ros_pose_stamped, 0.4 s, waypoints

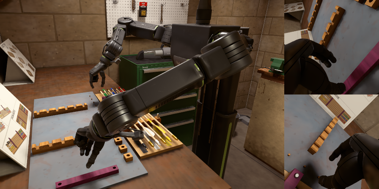R 493 -223 112, 0 0 -100, 100 0 0, 20, tips 12 16 105, 12 63 106, 5 36 62, -8 33 55, -18 33 50. L 650 278 83, 40 0 -92, 0 100 0, 40, tips 13 -13 104, 20 -66 105, 6 -65 105, -8 -34 56, -18 -33 50. Base. Camera 716 748 445, -41 -84 -36, -90 43 1
right_pose: {position: {x: 0.4930, y: -0.2230, z: 0.1123}, orientation: {x: 0.706, y: 0.709, z: 0.000, w: 0.001}}
right_gripper: {position: 0.0205}
right_thumb: {thumb_x: 0.0123, thumb_y: 0.0164, thumb_z: 0.1046}
right_index: {index_x: 0.0124, index_y: 0.0629, index_z: 0.1056}
right_middle: {middle_x: 0.0055, middle_y: 0.0360, middle_z: 0.0624}
right_ring: {ring_x: -0.0079, ring_y: 0.0335, ring_z: 0.0552}
right_little: {little_x: -0.0178, little_y: 0.0327, little_z: 0.0498}
left_pose: {position: {x: 0.6502, y: 0.2781, z: 0.0827}, orientation: {x: 0.001, y: 0.979, z: -0.002, w: 0.206}}
left_gripper: {position: 0.0399}
left_thumb: {thumb_x: 0.0125, thumb_y: -0.0130, thumb_z: 0.1044}
left_index: {index_x: 0.0199, index_y: -0.0659, index_z: 0.1054}
left_middle: {middle_x: 0.0055, middle_y: -0.0652, middle_z: 0.1049}
left_ring: {ring_x: -0.0081, ring_y: -0.0335, ring_z: 0.0556}
left_little: {little_x: -0.0177, little_y: -0.0328, little_z: 0.0498}
base: {forward: 0.0000, left: 0.0000, turn_left: 0.000}

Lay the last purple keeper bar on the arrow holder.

right_pose: {position: {x: 0.4928, y: -0.2230, z: 0.1118}, orientation: {x: 0.706, y: 0.709, z: 0.001, w: 0.001}}
right_gripper: {position: 0.0208}
right_thumb: {thumb_x: 0.0124, thumb_y: 0.0158, thumb_z: 0.1047}
right_index: {index_x: 0.0123, index_y: 0.0634, index_z: 0.1056}
right_middle: {middle_x: 0.0055, middle_y: 0.0361, middle_z: 0.0626}
right_ring: {ring_x: -0.0079, ring_y: 0.0336, ring_z: 0.0548}
right_little: {little_x: -0.0174, little_y: 0.0326, little_z: 0.0498}
left_pose: {position: {x: 0.6507, y: 0.2789, z: 0.0191}, orientation: {x: 0.006, y: 0.978, z: 0.000, w: 0.208}}
left_gripper: {position: 0.0397}
left_thumb: {thumb_x: 0.0125, thumb_y: -0.0133, thumb_z: 0.1044}
left_ring: {ring_x: -0.0082, ring_y: -0.0343, ring_z: 0.0548}
left_little: {little_x: -0.0175, little_y: -0.0327, little_z: 0.0499}
base: {forward: 0.0000, left: -0.0001, turn_left: 0.000}
